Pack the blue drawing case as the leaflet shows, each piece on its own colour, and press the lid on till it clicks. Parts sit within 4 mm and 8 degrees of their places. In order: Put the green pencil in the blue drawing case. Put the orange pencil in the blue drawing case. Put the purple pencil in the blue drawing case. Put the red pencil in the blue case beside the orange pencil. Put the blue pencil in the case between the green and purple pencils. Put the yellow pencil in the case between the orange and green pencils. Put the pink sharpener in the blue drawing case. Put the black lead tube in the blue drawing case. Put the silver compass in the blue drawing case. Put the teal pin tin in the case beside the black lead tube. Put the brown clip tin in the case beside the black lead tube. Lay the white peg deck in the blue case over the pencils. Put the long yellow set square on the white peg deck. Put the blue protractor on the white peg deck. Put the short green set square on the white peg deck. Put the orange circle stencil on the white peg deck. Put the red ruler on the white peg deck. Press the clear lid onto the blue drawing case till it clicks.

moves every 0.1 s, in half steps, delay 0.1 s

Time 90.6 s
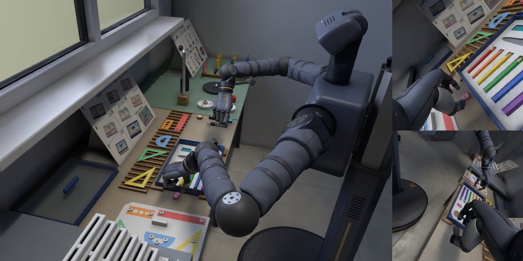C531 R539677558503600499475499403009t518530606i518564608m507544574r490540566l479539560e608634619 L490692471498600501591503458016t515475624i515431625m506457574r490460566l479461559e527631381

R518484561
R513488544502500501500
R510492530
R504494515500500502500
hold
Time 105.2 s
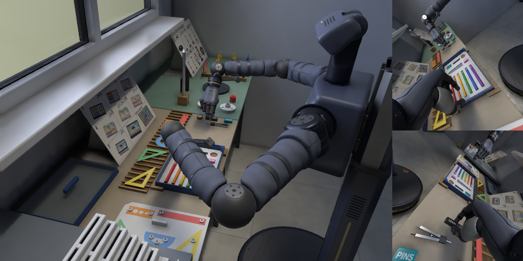C531 R524688589499600498467498406002t515535624i516560625m507544565r490541558l479540552e608637618 L498673477499600501478500402013t515472624i515433626m507457574r490460566l478461559e525626383

R476500397500496500500m500501499r500501499l500501499e460506481
R476498399500496500500e455504478
R476498399498496500500e454506475
R476500399499496502500r499501499e451504471
R477502401500496502500
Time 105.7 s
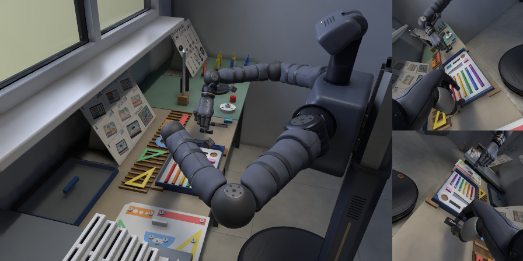C531 R518688561499600497471497404002t515535624i516560625m507545563r490542556l478542551e596638612 L498673477499600500478500402013t515472624i515433626m507457574r490460566l478461559e525626383

R480510412500496500500
R484520430
R490526453
R496528478
R499522494
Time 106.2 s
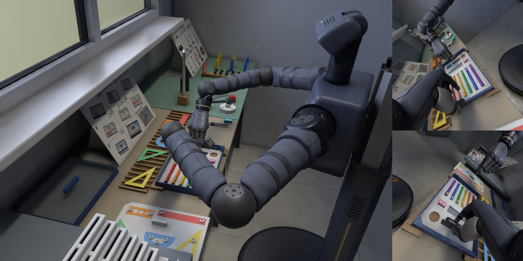C531 R513692539499600497474497404002t515535624i516560625m507545563r490542556l478542550e584641604 L498673476499600501478500402013t515472624i515433626m507457574r490460566l478461559e525626383

hold
hold
hold
hold
R500500500500498500500
hold
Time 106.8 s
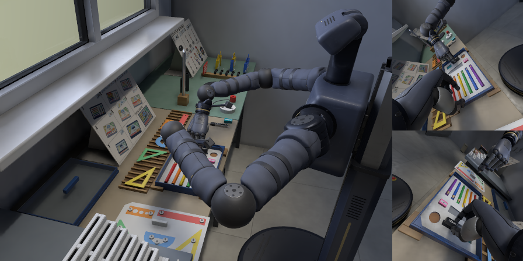C531 R512695538499600497473497404002t515535624i516560625m507545563r490542556l478542550e584643603 L498673477499600501478500402013t515472624i515433626m507457574r490460566l478461559e525626383

R502500500500500500500
hold
hold
R498502500501500498500t501506498i501494498r500501500l500500501
R499504502505500495500i501495499m500500501r500500501
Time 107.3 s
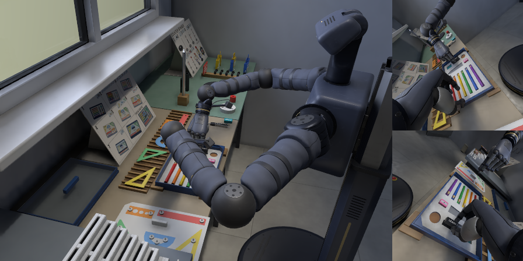C531 R513695538499600497474497403002t515535624i516560625m507545563r490542556l478542550e584643603 L498673477499600501478500402012t515472624i515433626m507457574r490460566l478461559e525626383

R498506500505500495500t500505499l501500502
R498508500503500497500i500496499m499499502r500500502l501499502
R500510502503500497500t500504499m499499502r500500502
R500512502m500499502
R500508500m500500502r500499501l500500501
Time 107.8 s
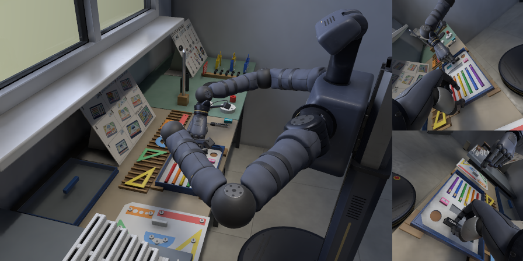C531 R512697539503600501474501403002t515535624i515561625m506544565r490542558l478541553e582642602 L498673477499600501478500402013t515472624i515433626m507457574r490460566l478461559e525626383

Rm500500502
Rt500504499i500496499r500499501
Rl501499501
Rm500500501
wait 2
Lt500505501i500495501m499500504
Lt499516503i500482502m498494523
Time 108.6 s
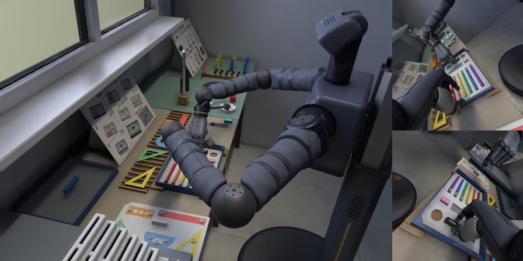C531 R512698539503600501474502403002t515535624i515561625m506544567r490541560l479540554e582643601 L498673477499600501478500402013t515472624i515433626m507457574r490460566l478461559e525626383

Lt500530501i505470500m498472544
Lt500532498i506471498m501448545
Lt501525497i503480497m502448528
Li504489498m501462508
Lt500506499m500481500
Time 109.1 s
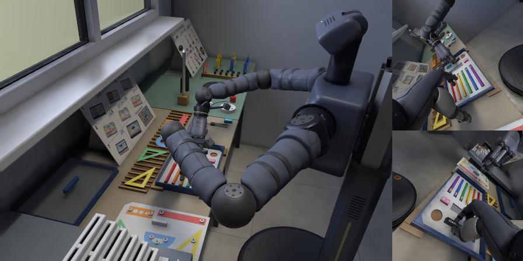C531 R512698539503600501474502403002t515535624i515561625m506544567r490541560l479540554e582643601 L498673477499600501478500402093t515509624i520397625m506406626r490460566l478461559e525626383

hold
hold
hold
Rt501503499i501497499 Lt500496501i501504501m500504500
Rt500501500i500499500 Lt500488501i501512500m500512500
Rt500499500i500501500 Lt500484501i500511500m500512500
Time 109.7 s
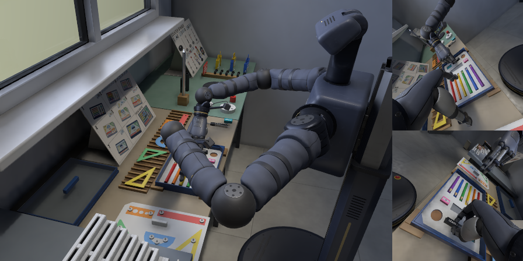C531 R512698539503600501474502403002t515535624i516561625m506544567r490541560l479540554e582643601 L498673477499600501478500402096t515510624i524399626m506396625r490460566l478461559e525626383

Rt500498500i500502500 Lt500486500i500507499m500512500
Rt500497500i500504500 Lt500488500i500508499m500512500
Rt500496500i499505500 Lt500486500i500512500m500512500
Rt500493500i499506500m500500502r500500502l500500502 Lt500486500i500512500m500512500
Rt500494500i499506500r500498503l500500503 Lt500488500i500512500m500512500
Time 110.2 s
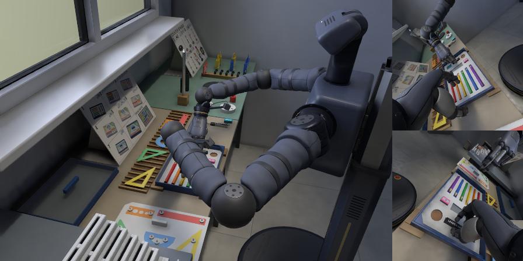C531 R512698539503600501474502403009t515531624i515565625m506544568r490541560l479540554e582643601 L498673477499600501478500402056t515487624i524417625m506416625r490460566l478461559e525626383

Ri500505500m500501503r500498503 Lt500491500i500512500m500512500
Rm500500502r500499503 Lt500492500i500512500m500512500
Rm500500502r500501503l500500502 Lt500499500i500501500m500501500
Rm500500502r500500502 Lt500497499i500501499m500502499r500500498l501499498
Rm500500502r500501501 Lt500497500i500502500m500503500r500500501l501500500
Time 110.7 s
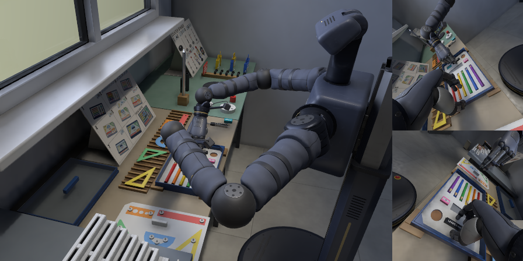C531 R512698539503600501474502403016t515526624i515571625m507544571r490540565l478540558e582643601 L498673477499600501478500402032t515476624i524430625m506430625r490460566l478461559e525626383

Rm500500502r500500501 Lt500497500m500504500r500500499
Ri499500500l501499501 Li500503500r500500498l500500499
Ri499499501m500500501 Li500501500r500500501l500500501
Lt500497499i500502499m500502499r500500499l500500499
Lt500501500i500499500m501500500r500500502l500500501
R500500500i500499500 Lt500497500i500502500m500502500r500500499l500500499
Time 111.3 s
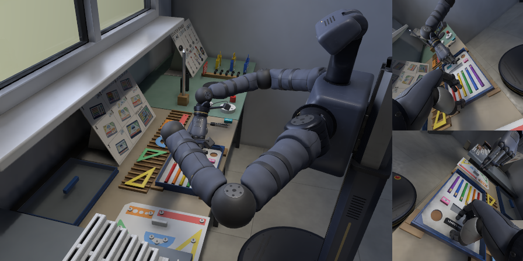C531 R512698539503600501474502403016t515526624i515570626m507544574r490540566l479539560e582643601 L498673477499600501478500402023t515472624i524434625m506434625r490460565l479461559e525626383

R500492500e499490502 Lt500498500i500501500m500501500r500500498l500500498
R501482504i500499499e500484506
R507468521i500498499e510482516 Lt500502500i500499500m500499500r500500502l500500502
R515462544498498500500e525482527 Lr500500502l500500502
R525472572499498502500e545488538
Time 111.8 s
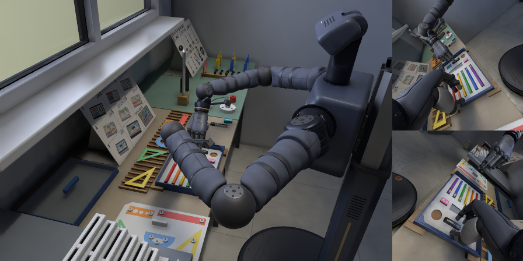C531 R513693542503600501474502403015t515526624i515568625m507544574r490540566l479539560e583640603 L498673476499600501478500402022t515471624i524435625m506434625r490460565l479461558e525626383

R532490593499498502500e558496543 Lr500500501
R535498603498498500500e562500540
R535500605498498500500e558498535
R535500605498498500500e557494531
R537500602498498500500 L500498500
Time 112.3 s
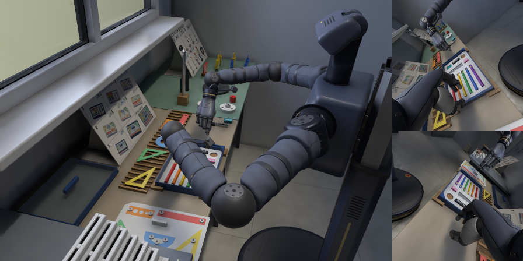C531 R522690568501600499476499403015t515526624i515568625m507544574r490540566l479539560e598638614 L498673477499600501478500402024t515473624i524434625m506434625r490460566l478461559e525626383

R534500601498496500500
R534500599
R528502586498498500500
R524506568e523494509
R515512544
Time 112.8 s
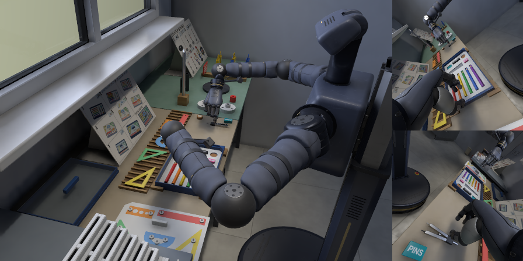C531 R531691594500600497478497402015t515526624i515568625m507544574r490540566l479539560e610638619 L498673477499600501478500402024t515473624i524434625m506434625r490460566l478461559e525626383

R508516523
R504514507
R500504502
hold
R500498500500500502500
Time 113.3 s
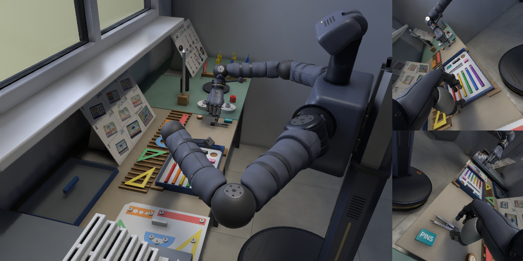C531 R533693599500600497479497402015t515526624i515568625m507544574r490540566l479539560e612638619 L498673477499600501478500402024t515473624i524434625m506434625r490460566l478461559e525626383

R500500500
hold
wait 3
R500504500
R498510499500498500500
R498518499
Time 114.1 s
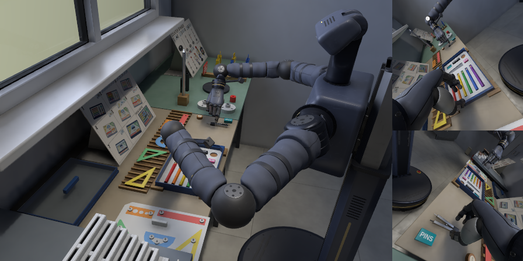C531 R533693599499600497479497402015t515526624i515568625m507544574r490540566l479539560e612638619 L498673477499600501478500402024t515473624i524434625m506434625r490460566l478461559e525626383

R500522500501498498500
R500520500
R500518500500500500500
R500516500
R500510500
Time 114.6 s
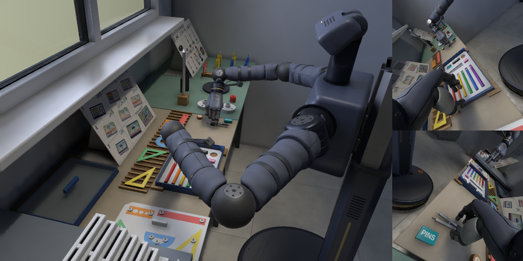C531 R532699598500600497480498402015t515526624i515568625m507544574r490540566l479539560e611640618 L498673477499600501478500402024t515473624i524434625m506434625r490460566l478461559e525626383

R500504500
hold
hold
Rt500505500i500496500
hold
Rt500505500i500496500
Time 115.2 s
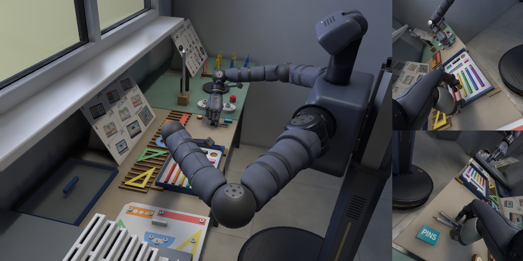C531 R532700599500600498480498402013t515527625i515566625m507544574r490540566l479539560e611641618 L498673477499600501478500402024t515473624i524434625m506434625r490460566l478461559e525626383

Rt500505500i501496500
Rt500505500i501496500
Rt500502499i500499499
Rt500506498i500495498m500500499r500501498l500500499
Rt501509497i501492497m500500497r500500497l500500497
R500498500i501492498l501500497
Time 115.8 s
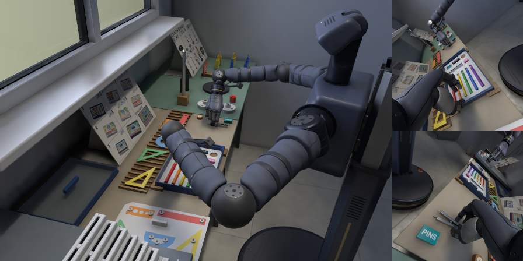C531 R532700599500600498480498402008t515531624i515564625m507544573r490540565l479539559e611641618 L498673477499600501478500402024t515473624i524434625m506434625r490460566l478461559e525626383

R500490500t501508498m500500497r500500497
R499474496m500500497r500500497l501501497
R498458492m500500497
R487454472m500500497r500500497l500500498
R472460439m500500497r500500497l500500498e476482496
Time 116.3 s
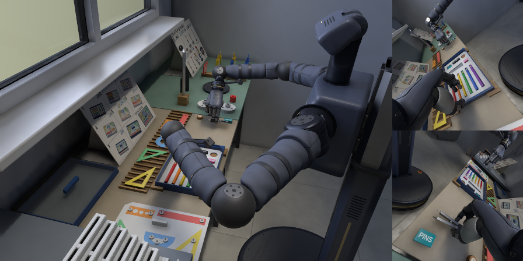C531 R532694597500600498480498402007t515531624i515563625m507544568r490540561l479540555e611639619 L498673477499600501478500402024t515473624i524434625m506434625r490460566l478461559e525626383

R462472415500502500500e465488491
R459486405m500500497r500501498l500501498e457496484
R457496404
R457498404500502500500
R457498404m500501498r499501499l500501499
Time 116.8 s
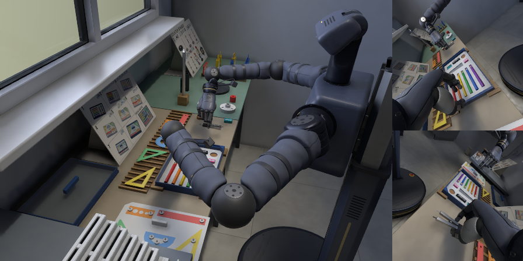C531 R520689570500600498478498402007t515531624i515563625m507544564r490541558l479540552e598638614 L498673477499600500478500402024t515473624i524434625m506434625r490460566l478461559e525626383

R457498404498502500500
R459498403e443500463
R459498403500502502500r500501499l500501499e442494459
R457498406500502502500e442500453
R458502408500502500500e443504447
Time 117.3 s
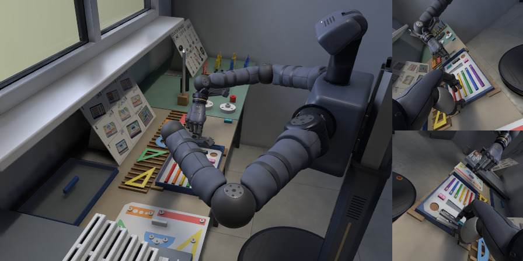C531 R509688546500600498477498403008t515531624i515563625m507545563r490542557l478542551e585638605 L498673477499600500478500402024t515473624i524434625m506434625r490460566l478461559e525626383

R464510416e450502449
R470518433
R481524457
R493526479499502502500
R499520494
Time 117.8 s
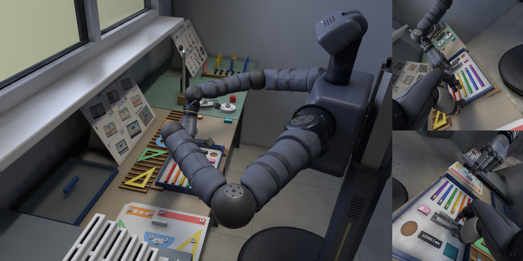C531 R501693528501600498476498403008t515531624i515563625m507545563r490542556l478542551e572640592 L498673476499600501478500402024t515473624i524434625m506434625r490460566l478461559e525626383

R500510500
hold
hold
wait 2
R500502502501502498500t501506498i501494498r500501500
R500506502503502495500i501495499m500499501l500499501
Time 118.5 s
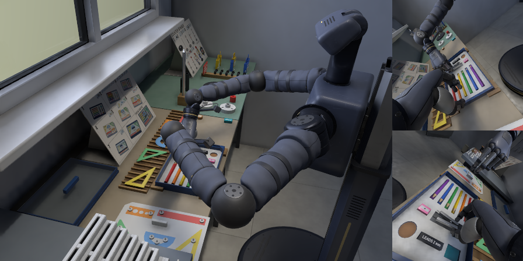C531 R501695528500600497476497403008t515531624i515563625m507545563r490542556l478542551e572642591 L498673477499600501478500402024t515473624i524434625m506434625r490460566l478461559e525626383

R500510502t501505499m500499502r500500501
R500510502t500504499i500496499r500500502l501499502
R500510502m499500502
R500510500m499500502r500500502l501499502
Rm500500502
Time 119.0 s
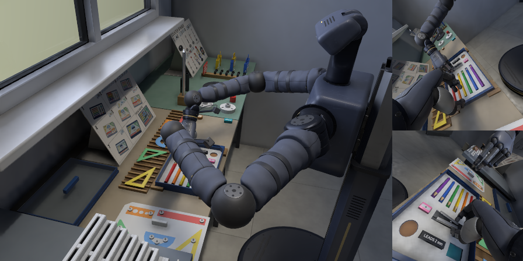C531 R501697528502600499475499403008t515531624i515564625m507544565r490542558l478541552e572642590 L498673477499600501478500402024t515473624i524434625m506434625r490460566l478461559e525626383

Rm500500502r500499501
Rt500504499l500500501
Ri500496499
Rm500500501r500500501
Rt500503499
Ri500497500
Rt500501500i500499500
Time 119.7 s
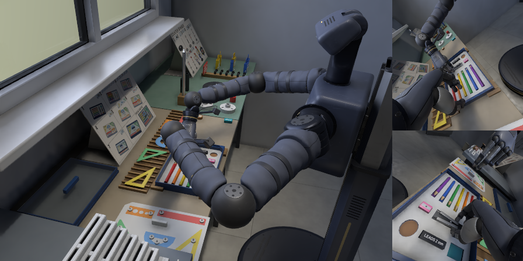C531 R501698528502600499475499403008t515531624i515564625m506544567r490541560l478540554e572643590 L498673477499600501478500402024t515473624i524434625m506434625r490460566l478461559e525626383

Rt500499500i500501500m500500499r500500499
Rt500498500i500502500
Rt500497500i500503500
Rt500496500i500504500
hold
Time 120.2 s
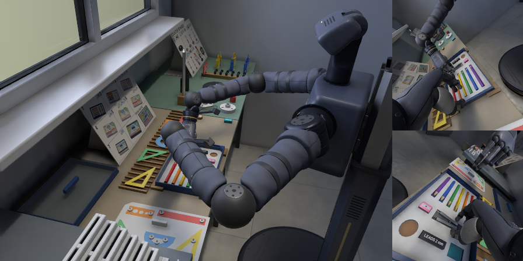C531 R501698528502600499475499403011t515529624i515566625m507544566r490541560l478540554e572643590 L498673477499600501478500402024t515473624i524434625m506434625r490460566l478461559e525626383

Ri500501500
hold
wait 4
R502492500
R502482501
R508470515t500498500i500501500m500500502r500500502l500500502
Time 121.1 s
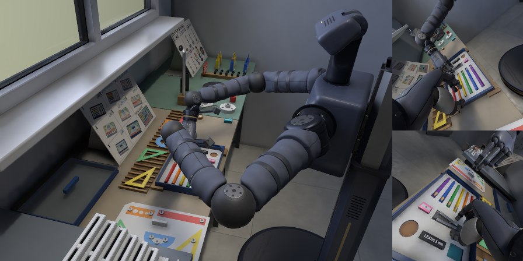C531 R501697528502600499475499403015t515526624i515568625m507544566r490541560l478540554e572642590 L498673477499600501478500402024t515473624i524434625m506434625r490460566l478461559e525626383

R518462530r500500503l501499503
R533472558t500498500m500500502r500500503l501498503e537482548
R545486579500498500500m500500502l501499503e552488559
R552496590500496500500m500500502r500500502l500500502e562498558
R552498590m500500502e565500553
